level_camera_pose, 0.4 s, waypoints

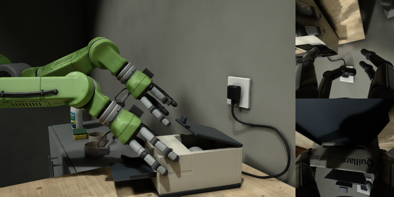R 35 251 636, 77 63 0, -9 12 99, 126, tips 20 -81 141, 18 74 144, -18 74 144, -18 -81 142. L 60 175 778, 74 67 -2, 3 0 100, 106, tips 18 48 146, 18 -74 147, -18 18 116, -18 49 146. Camera 324, 0 17 99, 100 2 0
R509563409577563500491512599126t500500500i500500500m500500500r500500500 L515544444574567498503500600106t500500500i500500500m500500500r500500500

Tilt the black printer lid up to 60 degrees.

R509564409577564500491511599125t499537509i500452506m500451505r500558507 L516544445574567498503500600106m500500501r500501500
